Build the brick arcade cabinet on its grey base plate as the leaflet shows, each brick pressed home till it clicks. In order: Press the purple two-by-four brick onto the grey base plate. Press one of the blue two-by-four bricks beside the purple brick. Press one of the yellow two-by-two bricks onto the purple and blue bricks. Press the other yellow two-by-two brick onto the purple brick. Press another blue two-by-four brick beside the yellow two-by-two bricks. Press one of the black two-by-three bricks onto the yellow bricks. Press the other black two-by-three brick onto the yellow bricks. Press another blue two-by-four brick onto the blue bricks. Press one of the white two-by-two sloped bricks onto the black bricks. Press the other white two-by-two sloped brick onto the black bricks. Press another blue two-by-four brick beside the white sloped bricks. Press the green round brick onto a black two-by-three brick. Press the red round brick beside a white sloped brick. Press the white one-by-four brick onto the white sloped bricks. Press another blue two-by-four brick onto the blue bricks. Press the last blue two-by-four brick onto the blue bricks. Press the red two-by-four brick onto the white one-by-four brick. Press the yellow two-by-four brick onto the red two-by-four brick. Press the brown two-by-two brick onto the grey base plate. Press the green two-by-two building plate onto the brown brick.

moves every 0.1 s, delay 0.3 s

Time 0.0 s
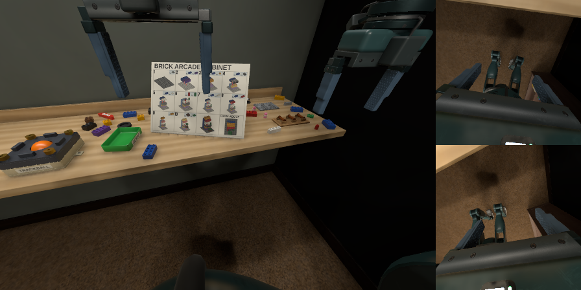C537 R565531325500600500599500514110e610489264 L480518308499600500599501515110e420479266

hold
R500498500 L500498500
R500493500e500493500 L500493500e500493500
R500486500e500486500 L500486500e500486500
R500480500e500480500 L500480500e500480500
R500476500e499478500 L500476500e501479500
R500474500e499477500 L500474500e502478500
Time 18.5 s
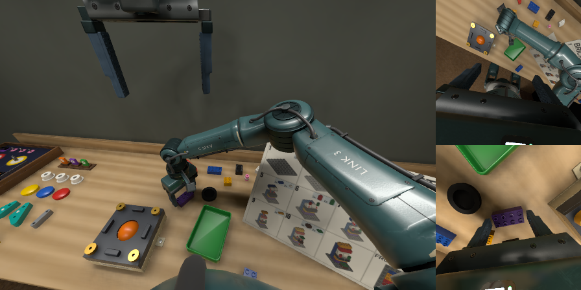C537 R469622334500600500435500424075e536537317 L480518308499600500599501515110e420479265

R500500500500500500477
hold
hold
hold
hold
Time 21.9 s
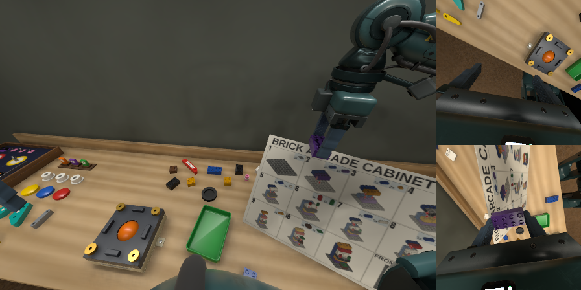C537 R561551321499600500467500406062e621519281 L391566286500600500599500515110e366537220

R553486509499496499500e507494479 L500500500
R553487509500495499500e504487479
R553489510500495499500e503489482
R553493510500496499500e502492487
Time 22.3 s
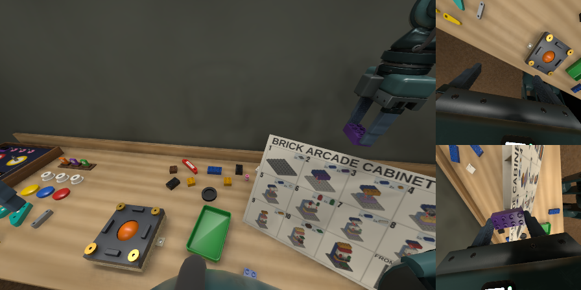C537 R583545325499600501474500404062e626523273 L391566286500600500599500515110e366537220

R550505510500496499500e503502492
R544518509500496499500e505514496
R530527506500496500500e506522498
R515527503e506523497
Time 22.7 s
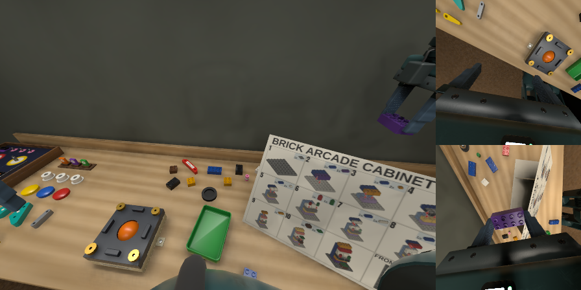C537 R605541328499600500481500402062e628520265 L391566286500600500599500515110e366537220

R505518501500499499500
hold
hold
hold
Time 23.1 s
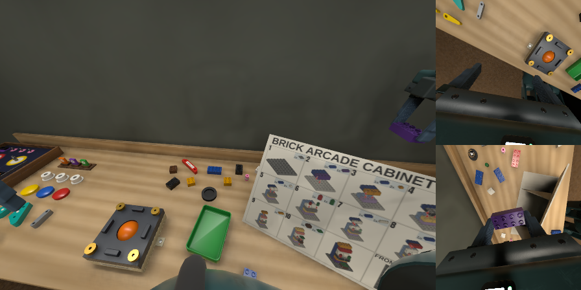C537 R618550331499600500486500401062e630527264 L391566286500600500599500515110e366537220

hold
B499496500
B496488500
B494479500
B492473500
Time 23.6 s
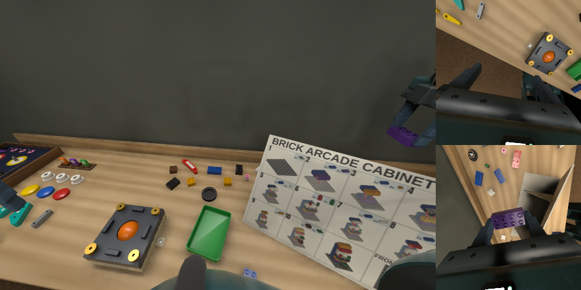C537 R619552331500600500486500401062e630528264 L391566286500600500599500515110e366537220

R502501500 B491469500
B490469500
R500500500 B491470500
B492474500
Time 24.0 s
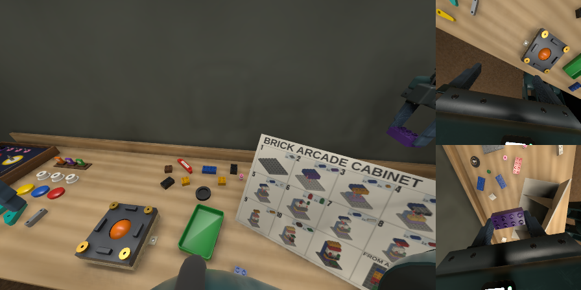C537 R619552331500600500486500401062e630528264 L391566286500600500599500515110e366537220

B494480500
B496488500
hold
hold
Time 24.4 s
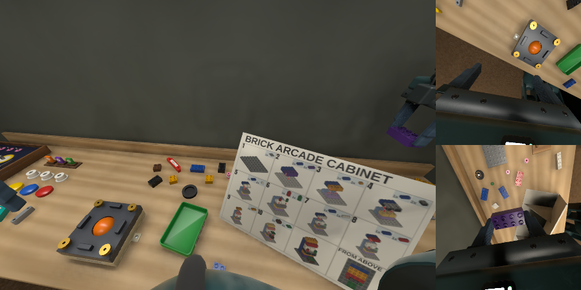C537 R619552331500600500486500401062e630528264 L391566286500600500599500515110e366537220

hold
hold
hold
R511511500
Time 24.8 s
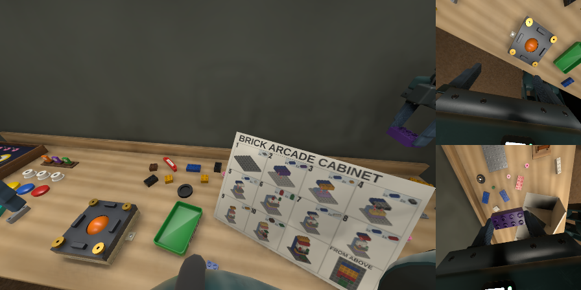C537 R619552331500600500486500401062e630528264 L391566286500600500599500515110e366537220

R522523501
R530533501
R534536502
R535538501
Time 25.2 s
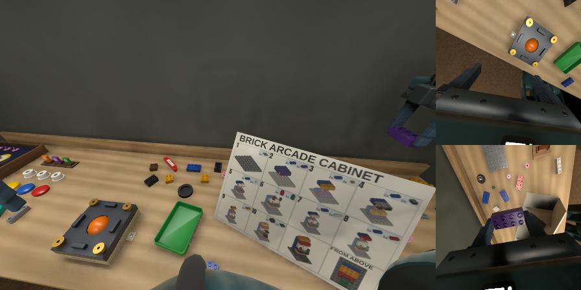C537 R620553331500600500486500401062e631529263 L391566286500600500599500515110e366537220

R535538501
R535538501
R535538502500500500500
R535538502
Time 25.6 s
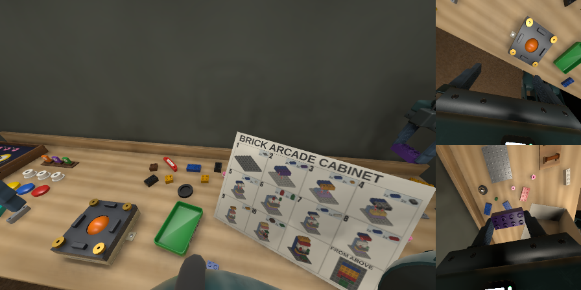C537 R634569331500600500486500401062e632537260 L391566286500600500599500515110e366537220

R535538502
R532539502
R530542502501499500500e497501511 Le500499500
R525544501e497503513
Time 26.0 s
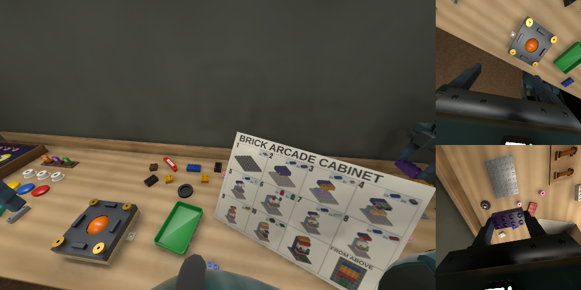C537 R649585332500600499486499401062e633540260 L391566286500600500599500515110e366537220

R519545501500500500500e496504515 Le499500500
R510539502e496504514 Le499500500
R503533501
R500518500
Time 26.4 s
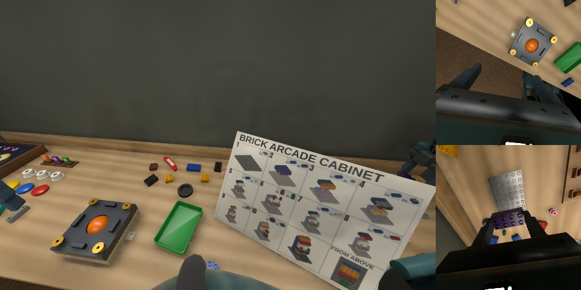C537 R662602332500600500487500401062e631539264 L391565286500600500599500515110e366537220

R500506500
hold
hold
R502501495
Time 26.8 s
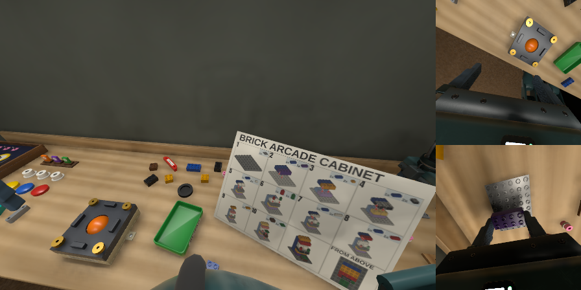C537 R665615332501600500486500401062e630541269 L391565286500600500599500515110e366537220

R504503490500501501500
R504505491
R502506497
R500508500
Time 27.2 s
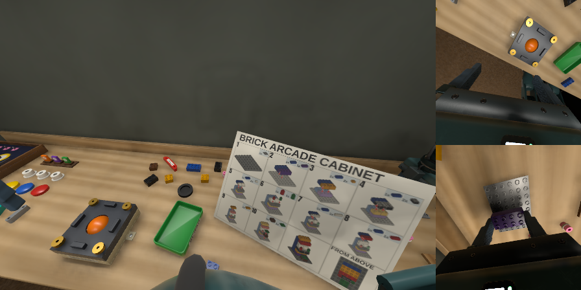C537 R666615331501600500486500401062e630541268 L391565286500600500599500515110e366537220

R500509500
R500508500
R500507500
R499509500
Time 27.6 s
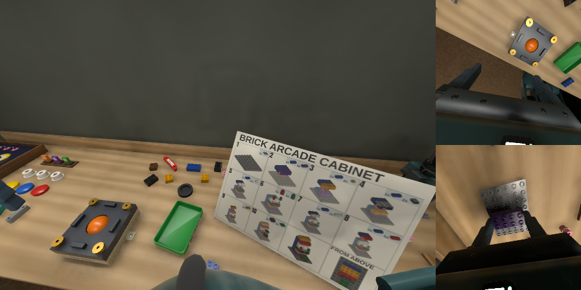C537 R666618329500600500486500401062e631541267 L391565286500600500599500515110e366537220

R499511500
R500514500
R500517500e499507502 Le499500500
hold
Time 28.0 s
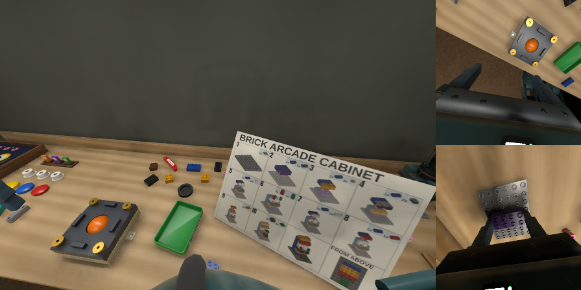C537 R667621330500600500486500401062e631542269 L391565286500600500599500515110e367537221

R500514500
R499508500
R500503500
R499502500
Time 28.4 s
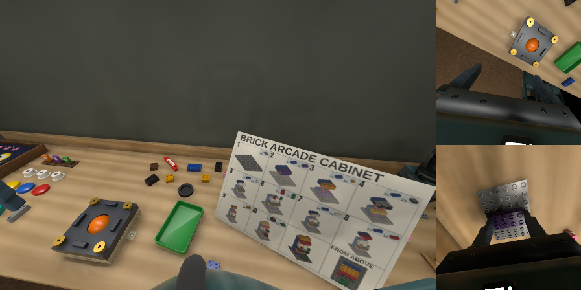C536 R667621330501600500486500401062e631543270 L392566286501600501599499515110e367537221

R499501500
hold
hold
R499501500500500501510
R499501500500500501509
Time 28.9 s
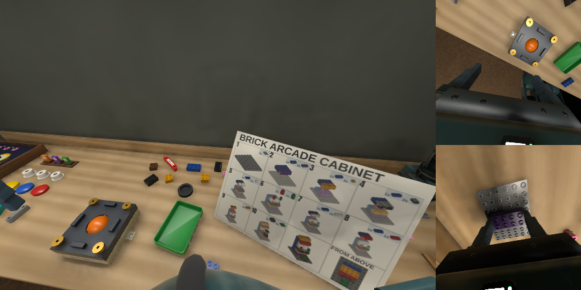C537 R666621329501600500485500401062e630543268 L391565286500600500599500515110e366537220

R500501500
hold
hold
hold
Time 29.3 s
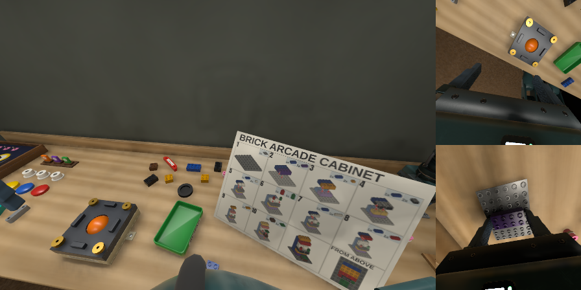C537 R666621329500600500485500401071e630543268 L391565286500600500599500515110e366537220

R500483500500497500500
R498465501500494499500
R491457504500489499500
R484458507500484500503
R476462511500481500500
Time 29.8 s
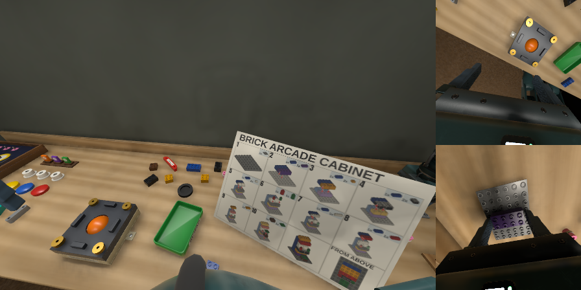C537 R666619329500600500487500401071e630543267 L391565286500600500599500515110e366537220

R470466514500480500504
R466472516499481500500
R464475517499481500500
R462477518500480500500
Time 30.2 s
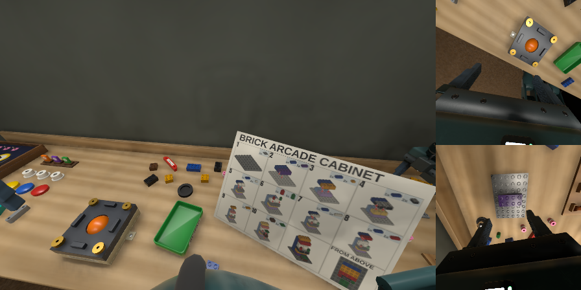C537 R660602332500600500508500400074e632541263 L391565286500600500599500515110e366537220

R462477518500480500500
R462478518500481500500
R461478518500481500503e493488517
R461479518500481500500
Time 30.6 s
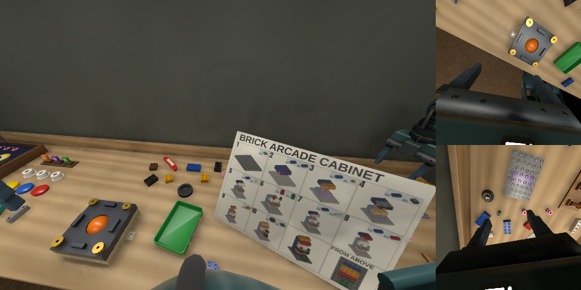C537 R645591339500600500536500407076e631539266 L391565286500600500599500515110e366537220

R462478518500480500500
R462479518500480500500
R462479518500481500500
R466481516499483500500
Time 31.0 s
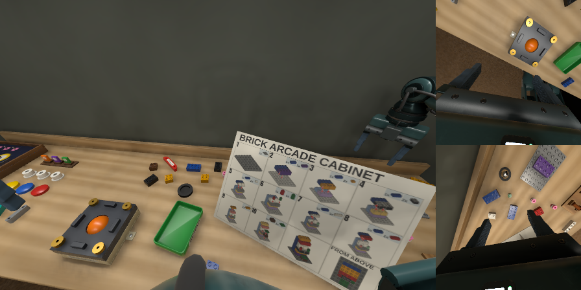C537 R628581347501600500561500421079e628535273 L391565286500600500599500515110e366537220

R473484513500486501500
R484491508500492501500
hold
R500500500
